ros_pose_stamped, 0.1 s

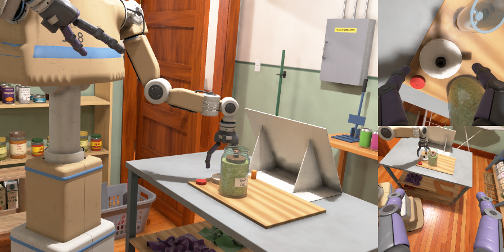R 353 -233 498, 27 75 -60, 96 -26 10, 126, tips 0 -74 146, 0 74 147. L 387 436 68, 0 0 -100, 99 16 0, 112, tips 0 65 146, 0 -64 147. Base. Camera 982 -933 530, -48 86 -20, 87 50 7
right_pose: {position: {x: 0.3528, y: -0.2329, z: 0.4979}, orientation: {x: -0.697, y: -0.560, z: -0.382, w: 0.233}}
right_gripper: {position: 0.1261}
right_thumb: {thumb_x: 0.0000, thumb_y: -0.0744, thumb_z: 0.1461}
right_index: {index_x: 0.0000, index_y: 0.0736, index_z: 0.1467}
left_pose: {position: {x: 0.3867, y: 0.4356, z: 0.0680}, orientation: {x: 0.646, y: 0.763, z: 0.001, w: 0.002}}
left_gripper: {position: 0.1120}
left_thumb: {thumb_x: 0.0000, thumb_y: 0.0646, thumb_z: 0.1459}
left_index: {index_x: 0.0000, index_y: -0.0640, index_z: 0.1466}
base: {forward: 0.0000, left: 0.0000, turn_left: 0.000}

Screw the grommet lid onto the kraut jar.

right_pose: {position: {x: 0.3525, y: -0.2329, z: 0.4981}, orientation: {x: -0.697, y: -0.561, z: -0.382, w: 0.232}}
left_pose: {position: {x: 0.3861, y: 0.4358, z: 0.0574}, orientation: {x: 0.647, y: 0.763, z: 0.002, w: 0.002}}
left_gripper: {position: 0.1065}
left_thumb: {thumb_x: 0.0000, thumb_y: 0.0596, thumb_z: 0.1464}
left_index: {index_x: 0.0000, index_y: -0.0595, index_z: 0.1471}
base: {forward: -0.0002, left: 0.0001, turn_left: 0.000}
